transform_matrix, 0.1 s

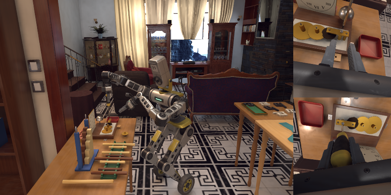R 521 -159 1030, 0 -1 -100, 30 95 -1, 29. L 447 -95 938, 63 -53 -57, -64 -77 1, 25. Base. Camera 1307 1345 1553, -59 -75 -29, -78 62 -2
right matrix: -0.953 0.302 -0.004 0.521 0.302 0.953 -0.006 -0.159 0.002 -0.007 -1.000 1.030; gripper: 0.029
left matrix: 0.443 -0.641 0.626 0.447 -0.364 -0.767 -0.528 -0.095 0.819 0.006 -0.574 0.938; gripper: 0.025
base: 0.000 0.000 0.000

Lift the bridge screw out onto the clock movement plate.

right matrix: -0.950 0.299 0.086 0.516 0.304 0.952 0.041 -0.173 -0.070 0.065 -0.995 1.068; gripper: 0.019
left matrix: 0.443 -0.642 0.626 0.447 -0.364 -0.767 -0.528 -0.095 0.819 0.006 -0.574 0.938
